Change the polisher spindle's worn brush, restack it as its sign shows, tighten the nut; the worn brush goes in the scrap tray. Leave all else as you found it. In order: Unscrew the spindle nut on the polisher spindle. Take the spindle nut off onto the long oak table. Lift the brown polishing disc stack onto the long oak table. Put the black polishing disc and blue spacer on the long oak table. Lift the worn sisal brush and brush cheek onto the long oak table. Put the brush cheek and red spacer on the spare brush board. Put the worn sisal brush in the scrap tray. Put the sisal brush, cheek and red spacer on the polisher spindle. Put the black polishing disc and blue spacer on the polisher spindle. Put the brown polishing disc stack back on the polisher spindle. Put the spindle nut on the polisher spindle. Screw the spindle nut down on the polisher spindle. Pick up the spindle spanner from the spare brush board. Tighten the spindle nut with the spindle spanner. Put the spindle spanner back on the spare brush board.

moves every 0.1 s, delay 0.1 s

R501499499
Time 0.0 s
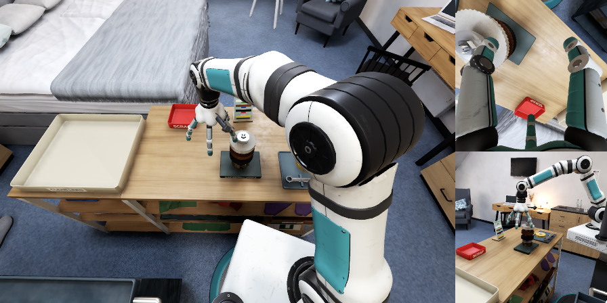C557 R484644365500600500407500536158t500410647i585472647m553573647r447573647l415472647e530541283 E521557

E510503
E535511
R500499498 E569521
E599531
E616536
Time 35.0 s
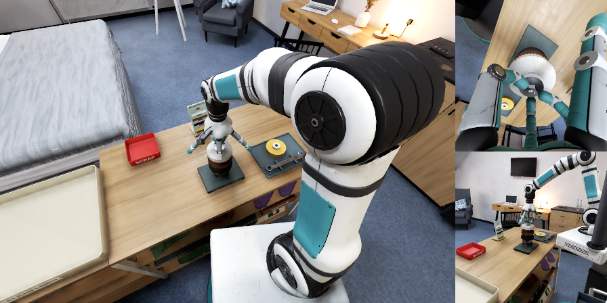C554 R491648365500600500506500600025t500479633i611464631m512517633r488517632l387464629e531533287 E495554

R502499499500552500500
R502499499500552500500
R501499499501553500500
R501499499501553500500
R501499499500552500500
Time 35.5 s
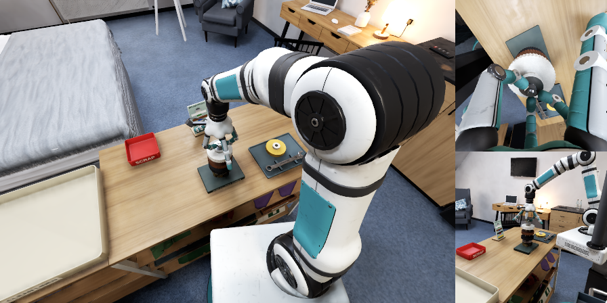C554 R491648365500600500586500551025t500479633i611464631m512517633r488517632l387464629e531533287 E495554

R501499499500552500500
R501499499500552500500
R501499499501553500500
R501499499501553500500
R501499498500547500500
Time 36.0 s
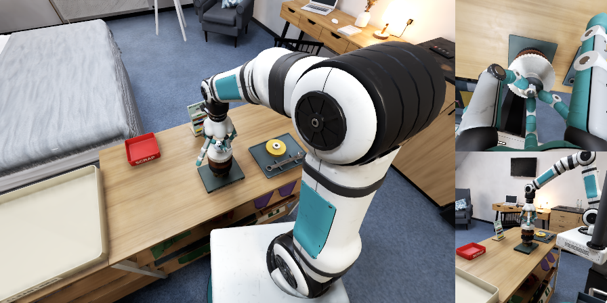C554 R491648365500600500591500458025t500479633i611464631m512517633r488517632l387464629e531533287 E495554

R501499499500528500500
R502499499500510500500
hold
R501499499
hold
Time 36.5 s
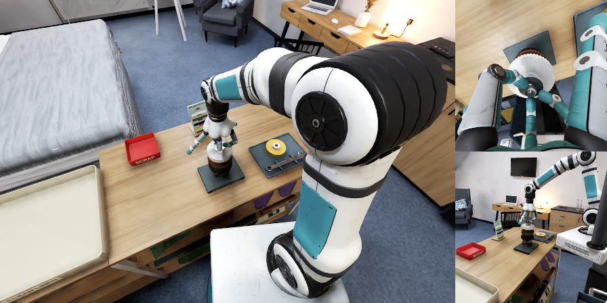C554 R491648365500600500564500423025t500479633i611464631m512517633r488517632l387464629e531533287 E495554

hold
Rt500502500i502499498m499498500r501499500
R502499499500499501500t500505500m497496500r503496500
Rm497496500
R501499499500495500500t500505500m497496500r503496500
R501499499500477500500t500499500m497496500r501500500
R501499499500458500500t500501499m500499499r501499499
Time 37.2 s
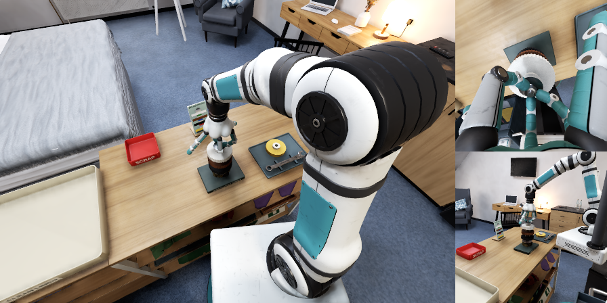C554 R491648365500600500566500425017t500483633i612463630m509513633r490514633l387464629e531533287 E495554

R501500499500450500500t500504497i499500501m498497497r502497497l502501502
R501500499500448500500t500508494i496501504m497495495r504494495l506502505
R501499499500447500500t500509494i493503506m496494495r504493495
R501499498500447501500i493503506l506502505
R501498498500448501500i494502505m497494496l506502505
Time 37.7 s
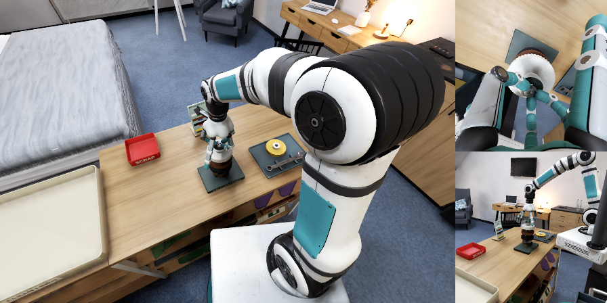C554 R491648365500600500600500503015t500484632i609464633m508512632r491513632l392465633e531533287 E495554

R502498498500448500500i494502505l506502505
R502499498500447500500i494502504l506502504
R502499499500447500500i496501503l507502504
R502499499500448500500l507502504
R502499499500448500500i497501502l507502504
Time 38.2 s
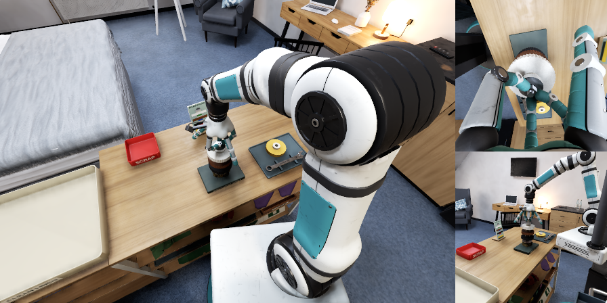C554 R491648365500600500554500584015t500484632i600468640m509512632r491513632l401468640e531533287 E495554

R502499499500447501500i499500500l507502504
R502499499500447501500
R502499499500448500500i499500501r503493495l504501502
R502499499500448500500i496502503
R502499499500447500500i496501502
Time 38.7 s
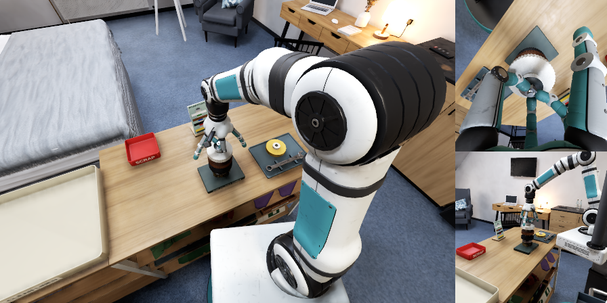C554 R491648365500600500461500592015t500484632i599468640m509512632r491513632l409471645e531533287 E495554

R502499499500447500500i501500499
R502499500500448500500
R502499500500448500500
R502499500500447500500
R502499500500447501500
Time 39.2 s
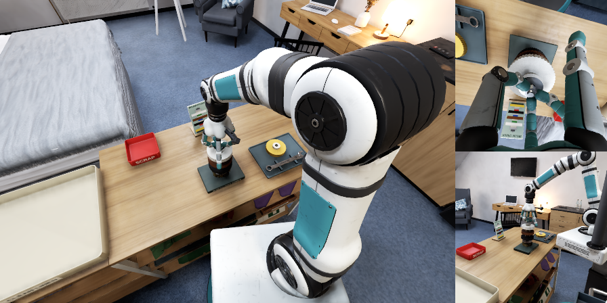C554 R491648365501600500401501510015t500484632i594469644m508512632r491513632l410471645e531533287 E495554

R502499500500448501500
R502499500500448500500
R501499500500447500500
R501499500500447500500
R501499500500447500500
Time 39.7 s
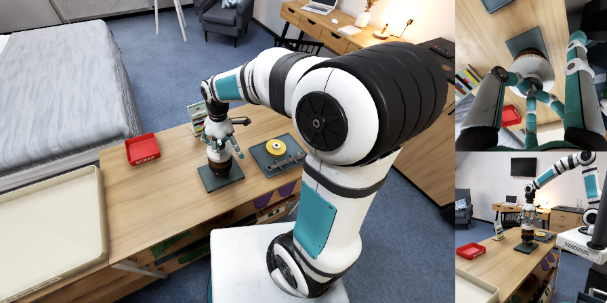C554 R491648365500600500428500430015t500484632i594469644m508512632r491513632l410471645e531533287 E495554

R501499500500447500500r502492495
R501499500500448500500
R501499499500453500500
R501499499500471501500
hold
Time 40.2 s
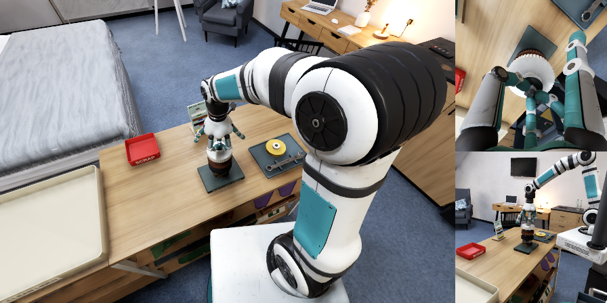C554 R491648365500600500514500401015t500484632i594469644m508512632r490513632l410471645e531533287 E495554

R500499499500499500500
hold
hold
Rt500505497i504499498m498495497r502495497
R501499499501501500500t500502499i501500499m499499499r501498499
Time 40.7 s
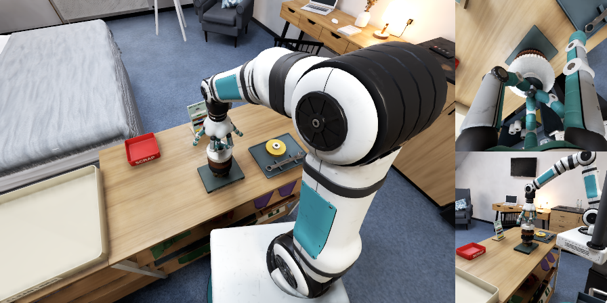C554 R491648365500600500523500403015t500484632i594469644m508512632r490513632l410471645e531533287 E495554

R501499499501502500500t500499500i499500500m500501500r500501500
R500499499500505500500r499501500
R501499499500523500500t500499500m501501500
R501499499500542500500i501500500r499501500
R501499499500551500500t500496499i504499498m503503499r497503499l496499498
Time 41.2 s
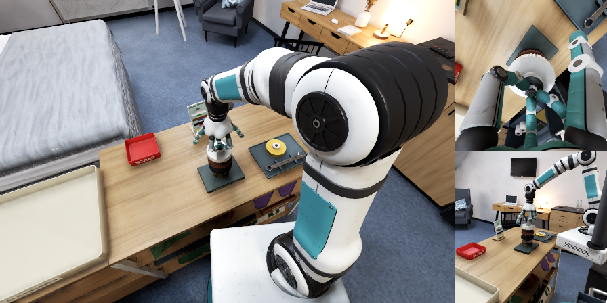C554 R491648365500600500509500400018t500482633i594469643m509514633r490514633l410471645e531533287 E495554

R501499500500553500500t500497499m503504499
R501499500500553500500t500498500r498502500
R502500499500553500500i506498495m501501500l491497495
R502500499500553500500i509497493r500500501l487496492
R501499499500553500500i513496490l487496491
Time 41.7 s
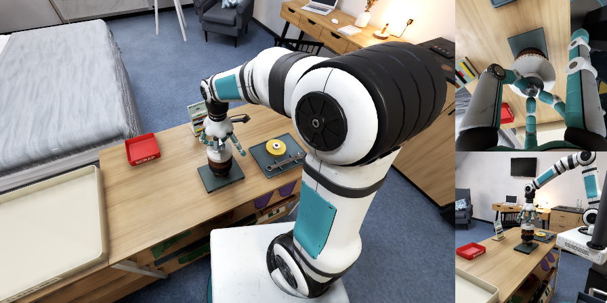C554 R491648365500600500423500436026t500479632i597469642m512518632r487517632l405469642e531533287 E495554

R501499499500553500500i513496490l490497492
R501499499500553500500i508497493l492497493
R501499499500554500500i504498496
R501499499500554500500i504498496
R501499499501553500500l498499498
